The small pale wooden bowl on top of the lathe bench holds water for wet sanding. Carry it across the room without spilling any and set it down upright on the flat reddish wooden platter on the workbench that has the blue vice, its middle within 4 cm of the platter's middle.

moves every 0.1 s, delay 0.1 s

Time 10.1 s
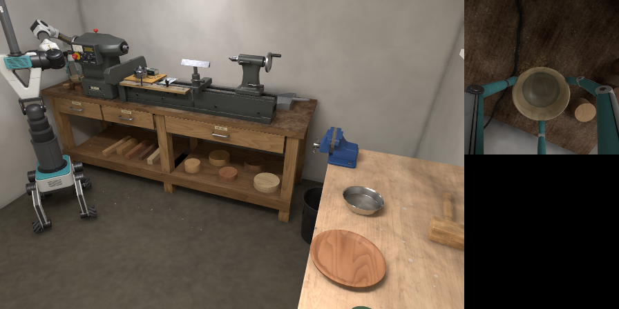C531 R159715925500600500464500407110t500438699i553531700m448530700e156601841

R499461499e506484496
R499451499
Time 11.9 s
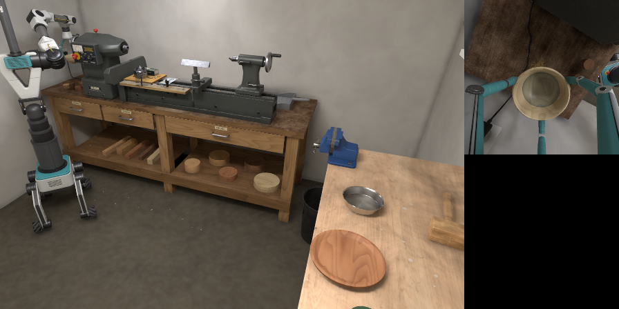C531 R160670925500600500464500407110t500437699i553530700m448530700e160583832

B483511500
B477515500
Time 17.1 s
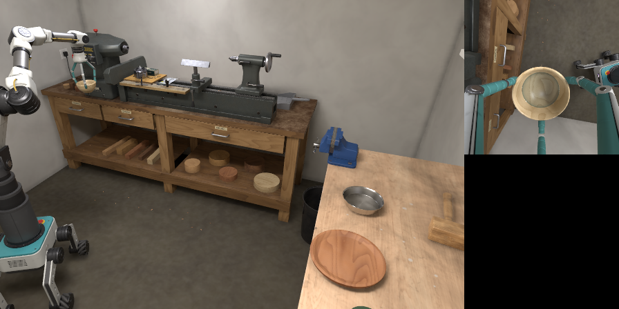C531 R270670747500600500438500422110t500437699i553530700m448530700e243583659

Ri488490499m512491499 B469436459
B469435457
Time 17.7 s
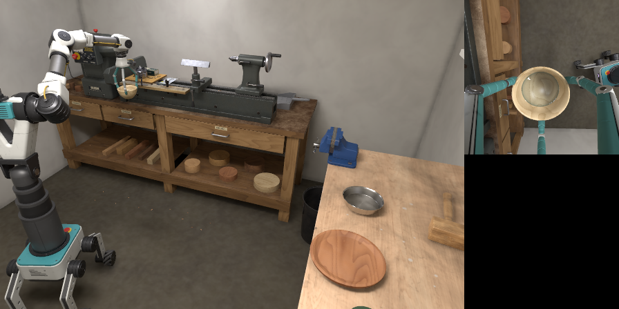C531 R345670723500600500425500434110t500437699i554530699m448530699e303583640

B466429453
B465428453
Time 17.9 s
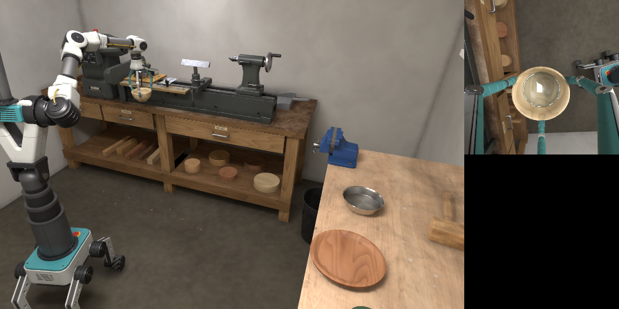C531 R371670710500600500421500439110t500437699i554530699m448530699e323583631

B465428453
B465427453
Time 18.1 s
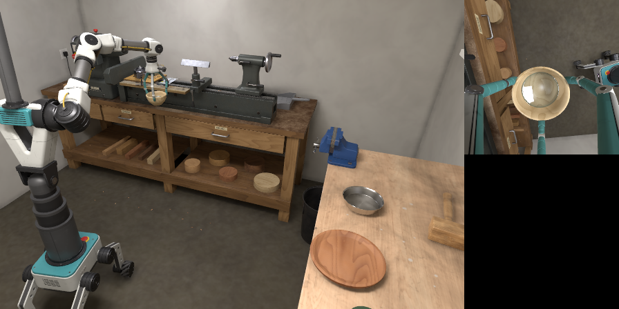C531 R396670696500600500417500445110t500437699i554530699m448530699e343583620

B465427452
B465427452
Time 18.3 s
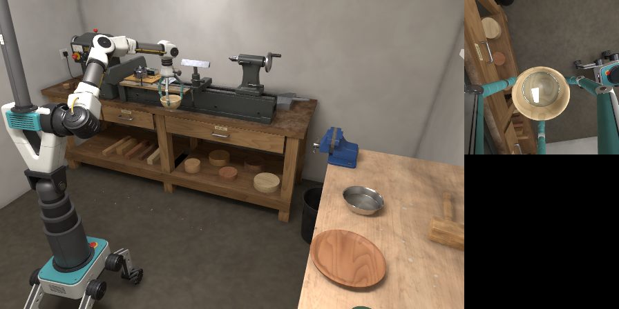C531 R421670680500600500413500450110t500437699i554530699m448530699e363583608

B464427452
B465428453
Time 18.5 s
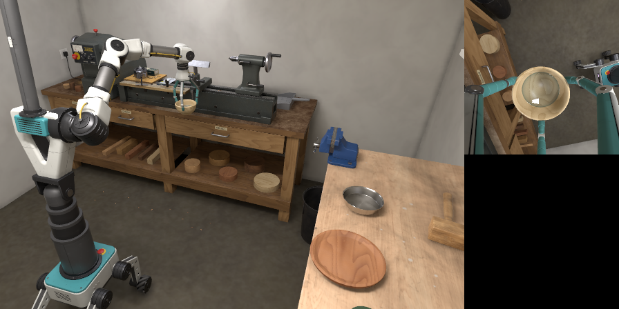C531 R445670662500600500410500457110t500437699i554530699m448530699e382583594

B465428453
B466429454
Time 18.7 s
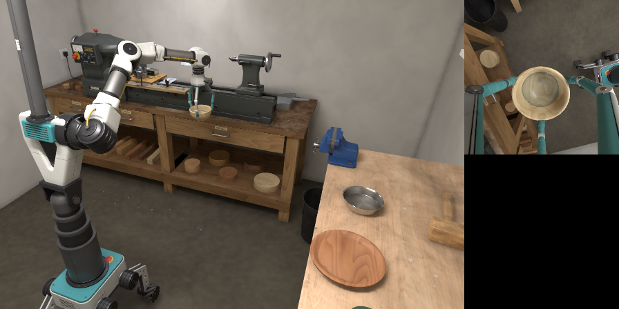C531 R467670642500600500407500463110t500437699i554530699m448530699e400583579

B466430454
B467431455
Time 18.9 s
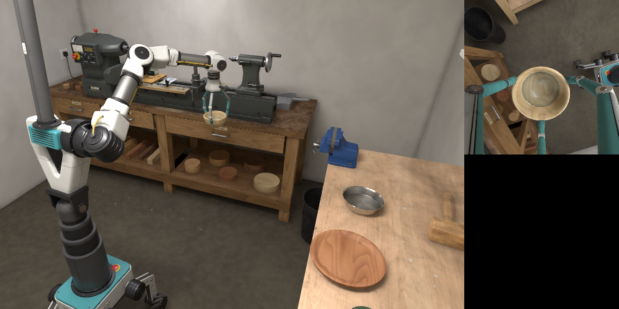C531 R483670627500600500405500468110t500437699i554530699m448530699e417583563

B467432455
B468433456
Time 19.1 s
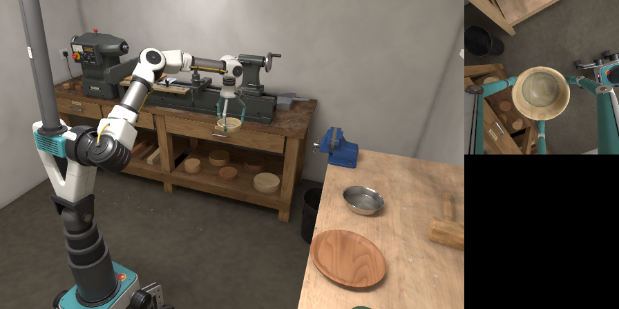C531 R507670601500600500403500475110t500437699i554530699m448530699e432583547

Ri487491500m511490500 B469435457
B470437459
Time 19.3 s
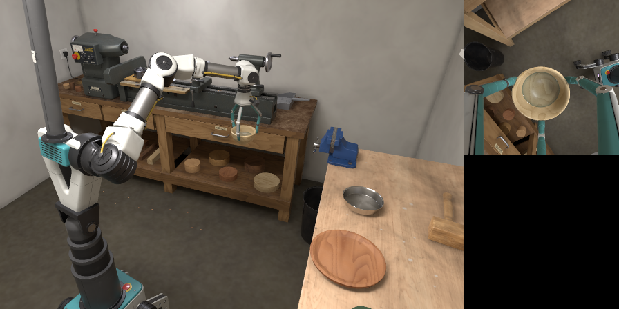C531 R524670579500600500402500482110t500437699i554530699m448530699e445583530

B471438460
B471440461
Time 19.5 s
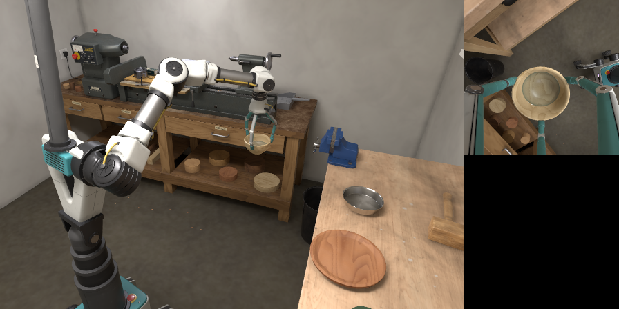C531 R538670557500600500401500487110t500437699i553530699m448529699e457583513

B472442462
B474445464
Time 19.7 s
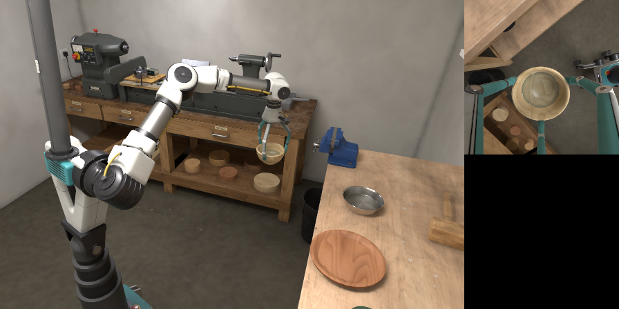C531 R551670536500600500400500493110t500437699i553530699m447529699e467583497

B476447465
B477450467
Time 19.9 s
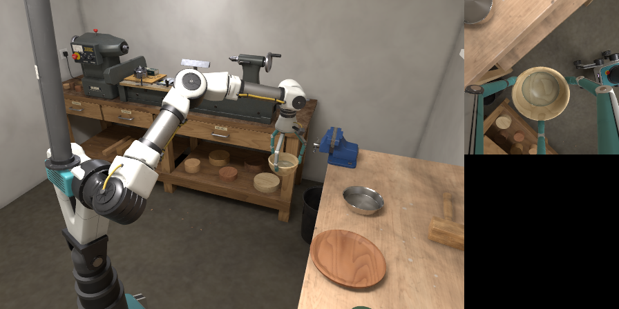C531 R561670516500600500400500498110t500437699i553530699m447529699e476583481

B477452469
B479455471
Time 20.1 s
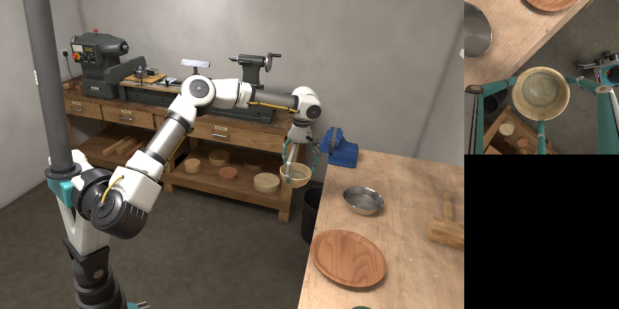C531 R570670497500600500400500503110t500437699i553530699m447529699e483583466

B480457472
B482460474
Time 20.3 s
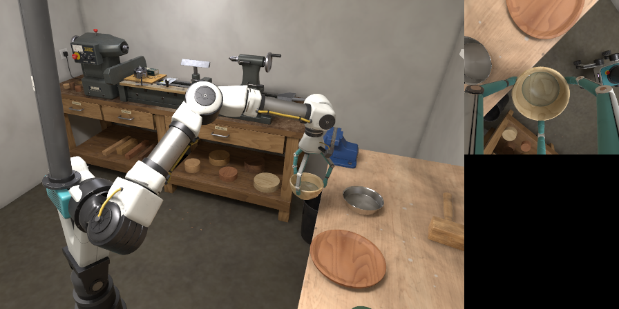C531 R577670480500600500400500507110t500437699i553530699m447529699e489583453

Ri488491500m512492500 B483463477
B485467479
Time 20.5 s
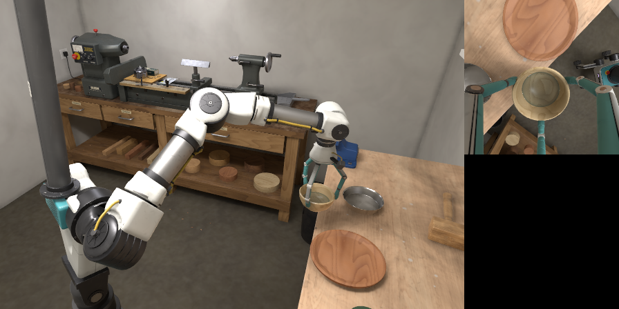C531 R583670464500600500401500511110t500437699i553530699m447529699e493583440

B487471481
B488474482
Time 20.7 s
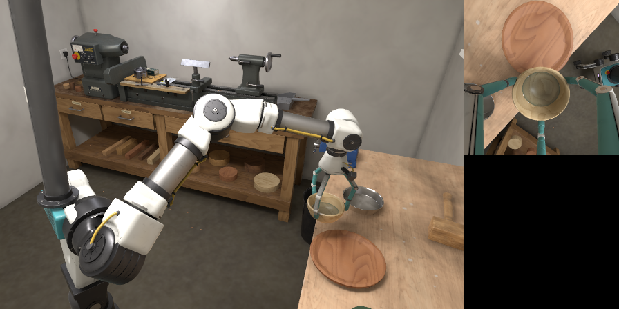C531 R587670451500600500401500514110t500437699i553530699m448529699e497583430

B489477485
B491480487
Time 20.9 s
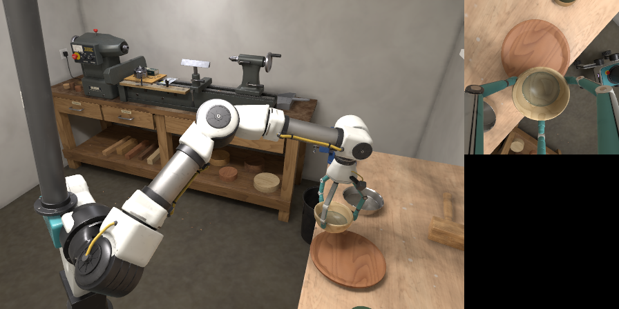C531 R590670441500600500401500517110t500437699i553530699m448530699e499583422

B493483489
B495487491
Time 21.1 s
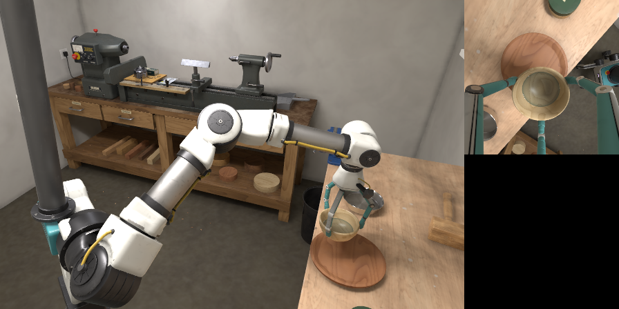C531 R592670434500600500402500518110t500437699i553530699m448530699e501583416

B496491494
B497495497
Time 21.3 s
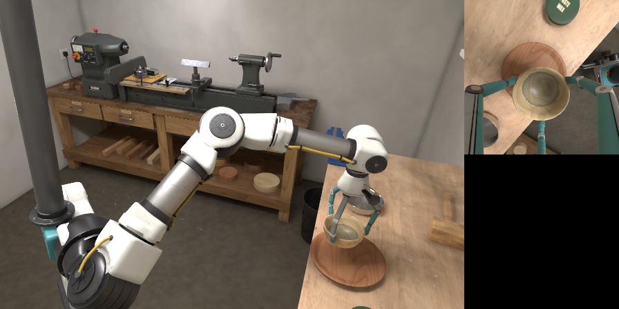C531 R594670427500600500402500520110t500437699i553530699m448530699e502583411

hold
hold
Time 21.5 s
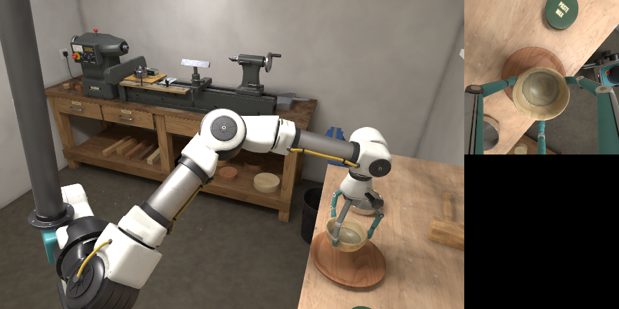C531 R594670424500600500402500521110t500437699i553530699m448530699e503583409

hold
hold
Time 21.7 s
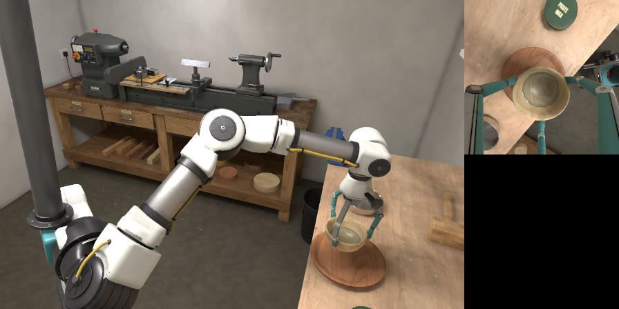C531 R594670425500600500402500521110t500437699i553530699m448530699e502583409

hold
R499498499
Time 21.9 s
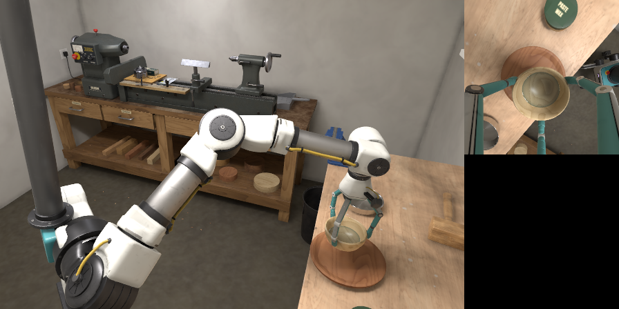C531 R594670425500600500402500521110t500437699i553530699m448530699e503583409

R502500501
R506502503
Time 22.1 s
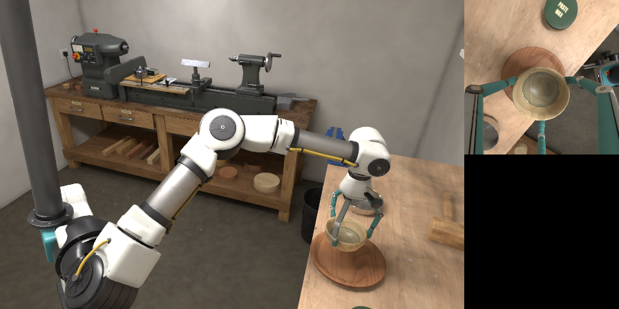C531 R594670425500600500402500521110t500437699i553530699m448530699e503583409

R512507505
R517512506
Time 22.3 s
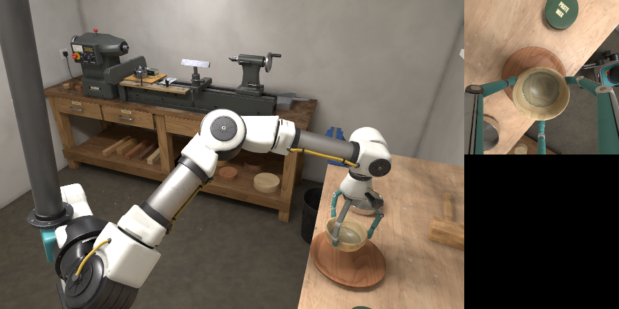C531 R595671425500600500402500521110t500437699i553530699m448530699e504584409

R518519507
R517523506
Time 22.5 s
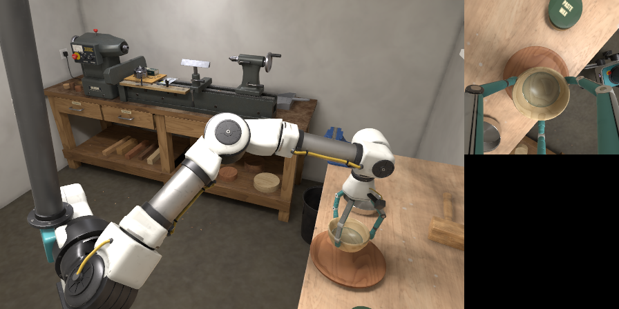C531 R597672426500600500402500520110t500437699i553530699m448530699e506586409

R511525505
R506523503
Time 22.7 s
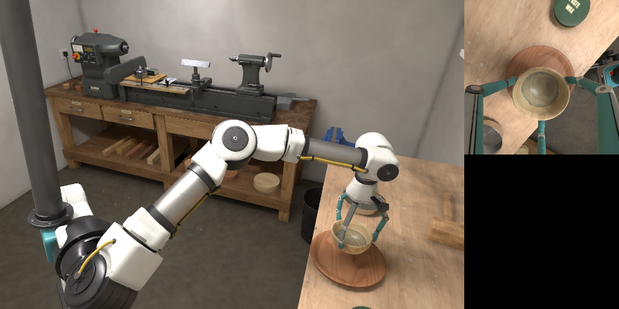C531 R601676427500600500402500521110t500437699i553530699m448530699e510590408

R502517502
R499511501
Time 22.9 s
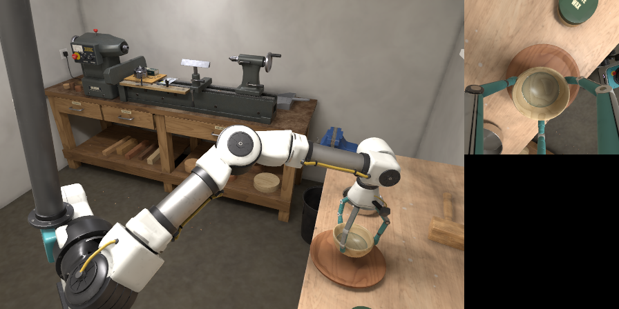C531 R602680428500600500402500521110t500437699i553530699m448530699e512593408

R498506500
R498504500
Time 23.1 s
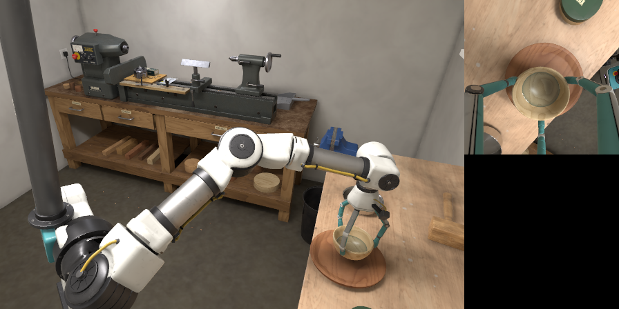C531 R603683428500600500402500521110t500437699i553530699m448530699e512594408

R498502500
hold
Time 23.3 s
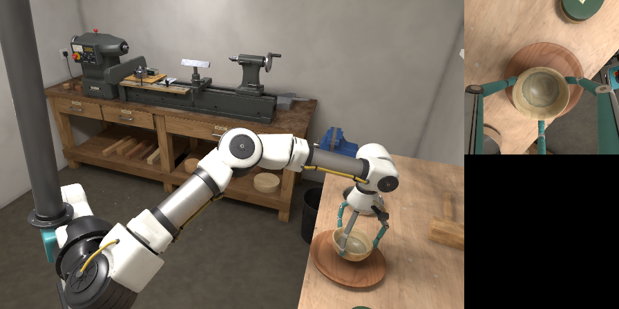C531 R603684428500600500402500521110t500437699i553530699m448530699e512594409

hold
hold
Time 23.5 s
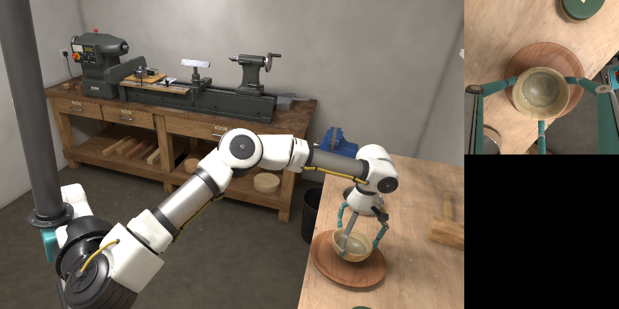C531 R603684428500600500402500521110t500437699i553530699m448530699e512595409

hold
R498499500
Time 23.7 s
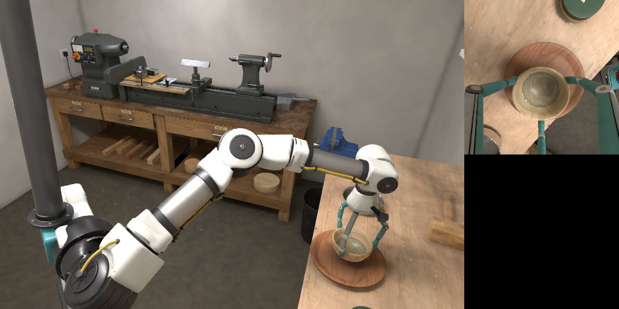C531 R603684428500600500402500521110t500437699i553530699m448530699e512595409

R498500500
R498501500
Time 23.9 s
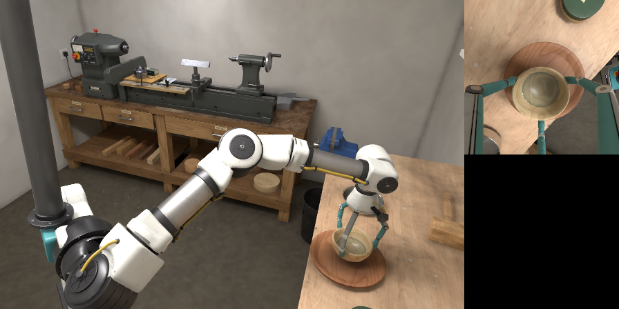C531 R603684428500600500402500521110t500437699i553530699m448530699e512595409

R498502500
R498502500i489490500m512493500
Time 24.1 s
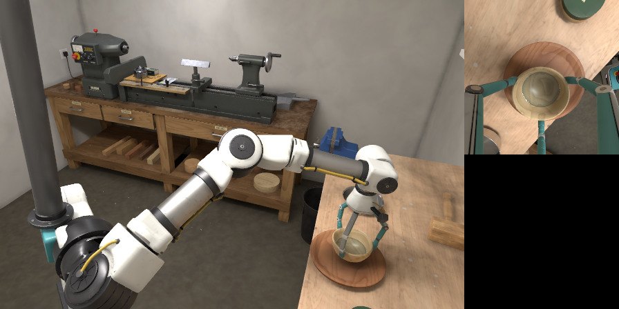C531 R603685428500600500402500521110t500437699i553530699m448530699e512595409

R498502500
R498502500
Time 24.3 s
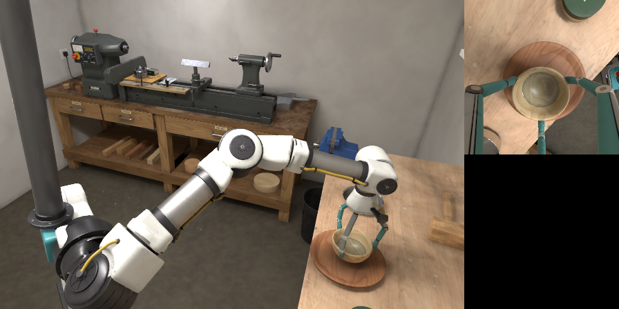C531 R603685428500600500402500521110t500437699i553530699m448530699e512595409

R498502500
R498498500
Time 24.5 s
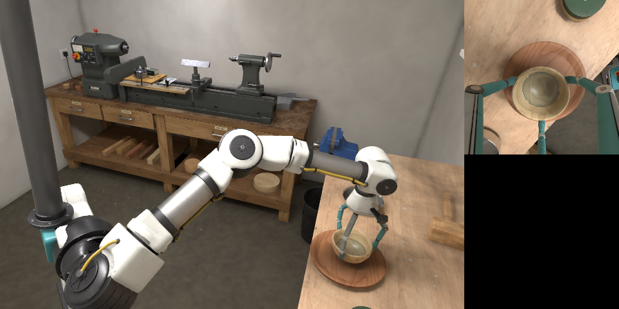C531 R603686428500600500402500521110t500437699i554529699m448530699e513595409

hold
hold
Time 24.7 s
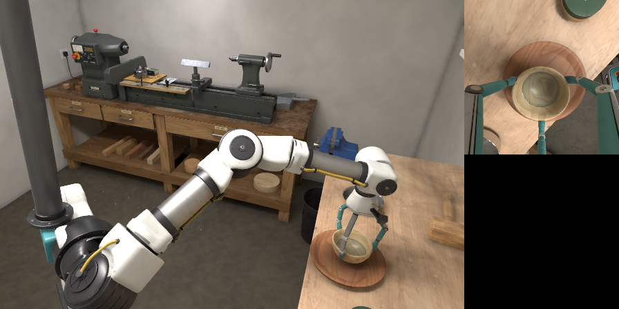C531 R603686428500600500402500521110t500437699i554529699m449530699e513595409

Ri487492500m511491500
hold
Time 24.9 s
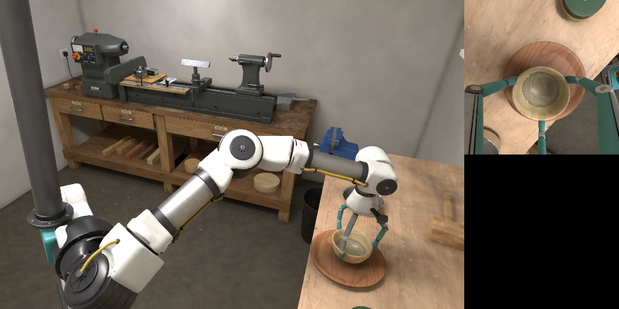C531 R603686428500600500402500521110t500437699i554529699m449530699e513595409

hold
Rt500509501i490493500m509493500
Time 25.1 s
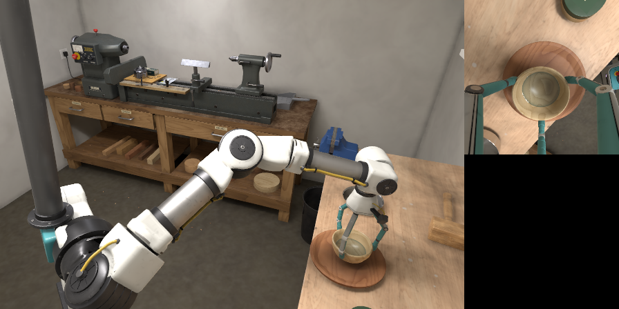C531 R603686428500600500402500521110t500437699i554530699m448530699e513595409

Rt500504500i496497500m503498500
Rt500499500i501500500m500501500
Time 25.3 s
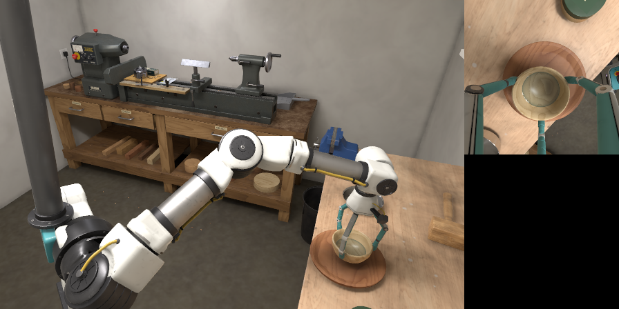C531 R603686428500600500402500521110t500437699i554530699m448530699e513595409

Rt500499500i501501500m499501500
Rt500498500i502501500m498501500
Rt500498500i502501500m498501500
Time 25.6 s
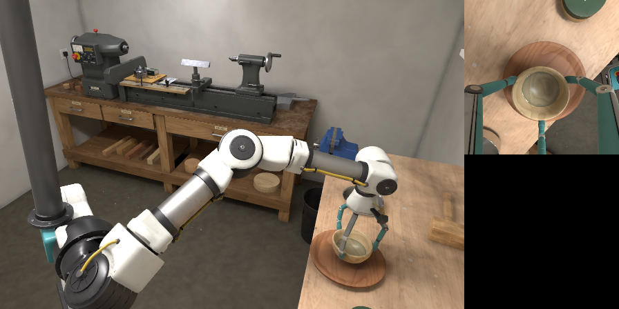C531 R603686428500600500402500521114t500435699i555530699m447531699e513595409

Rt500496500i504503500m495503500
R498499500t500495500i505503500m494504500
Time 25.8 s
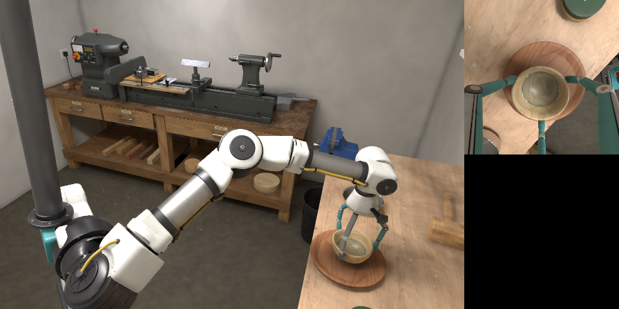C531 R603686428500600500402500521116t500433699i556531699m446531699e513595409

R498499500t500498500i503503500
hold
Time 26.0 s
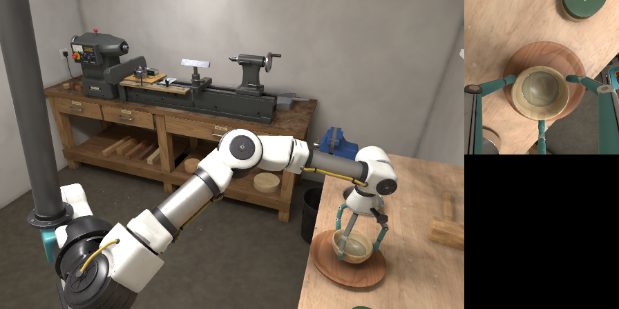C531 R603686428500600500402500521125t500430699i560533699m441534700e513595409

Rt500499500i502502500m497501500
R498495500t500495500i505503500m495503500
R498491500
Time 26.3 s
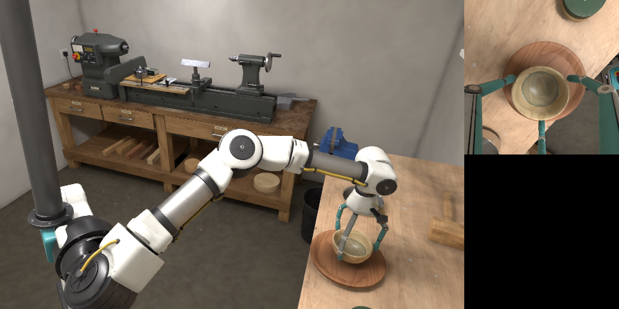C531 R603686428500600500402500521128t500429699i561535699m439535700e513595409

R498481500i503502500
R497471500
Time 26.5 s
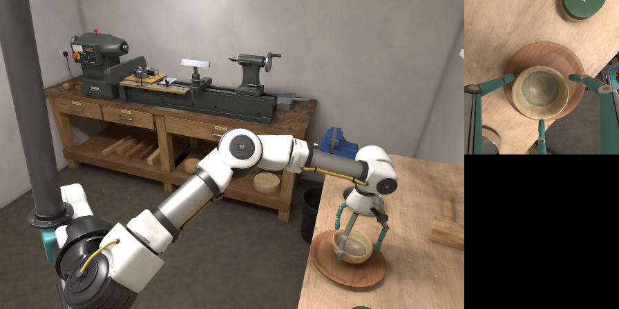C531 R602685428500600500402500521136t500426699i564537699m436537700e512595409

R493459499
R485450497
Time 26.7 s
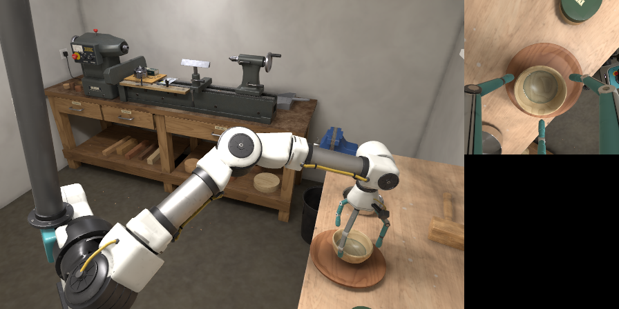C531 R602680428500600500402500521136t500425699i565537700m436537700e512594409

R474447495
R464451493
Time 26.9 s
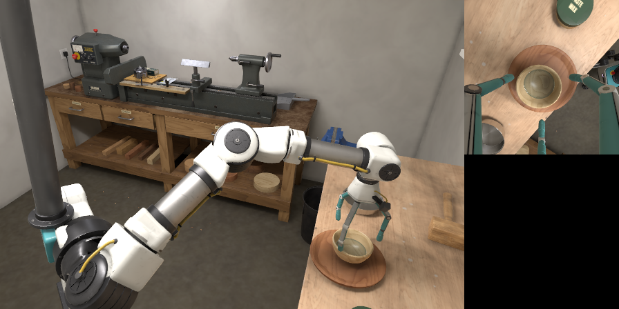C531 R601673427500600500402500521136t500425699i565537700m436537700e510591408

R461460493
R464470493e471475504
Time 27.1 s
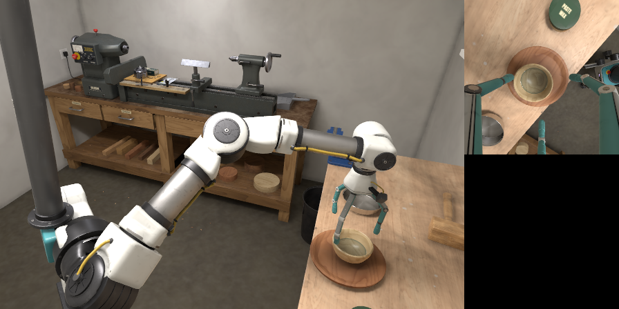C531 R595665426500600500402500521136t500425699i565537700m436537700e505585409

R475482495e482484501
R486490497
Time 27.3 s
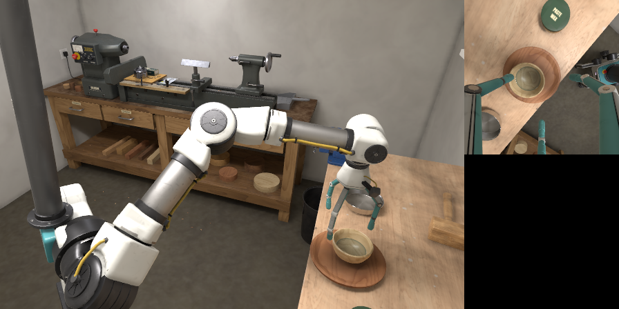C531 R590661425501600500402501520136t500425699i565537700m436537700e499580410

hold
hold
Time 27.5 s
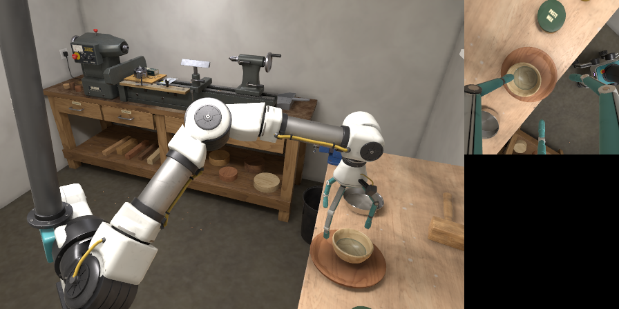C531 R588660424500600500402500521136t500425699i565537700m436537700e496578410

hold
hold
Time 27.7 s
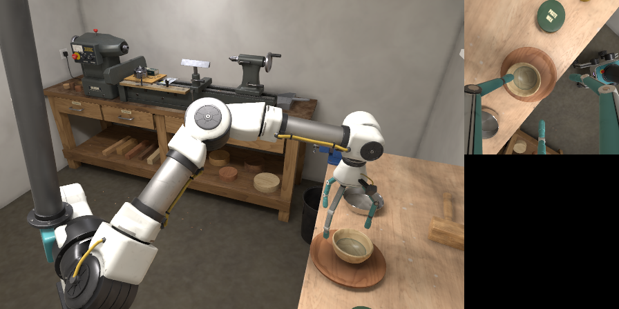C531 R588660424500600500402500521136t500425699i565537700m436537700e496578410

hold
hold
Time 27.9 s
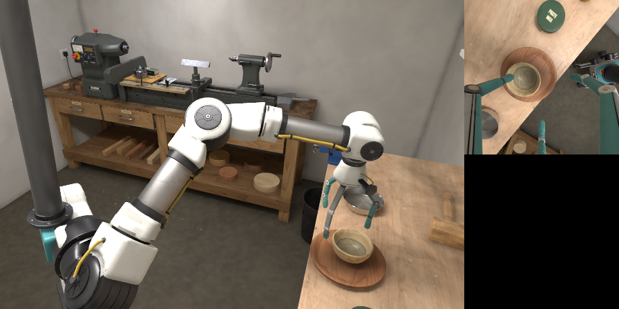C531 R588659424500600500402500521136t500425699i565537700m436537700e496578410

hold
hold
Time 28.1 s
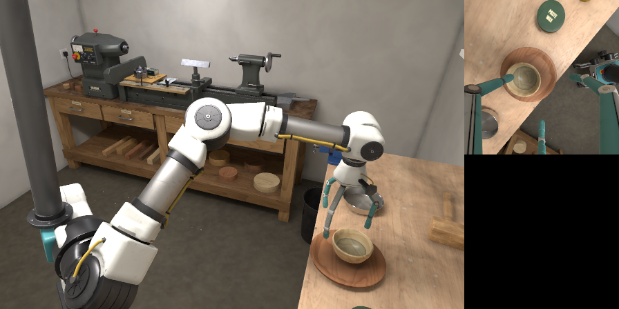C531 R588660424500600500402500521136t500425699i565537700m436537700e496578410

hold
hold
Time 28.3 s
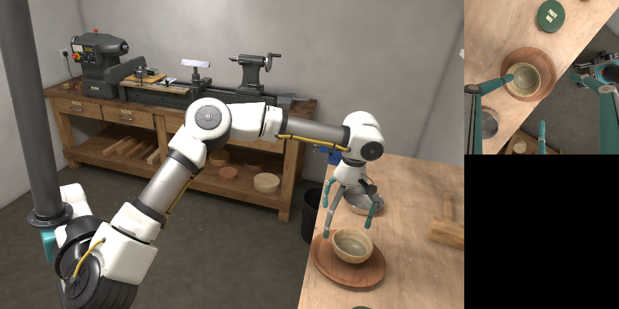C531 R588660424500600500402500521136t500425699i565537700m436537700e496578410

done
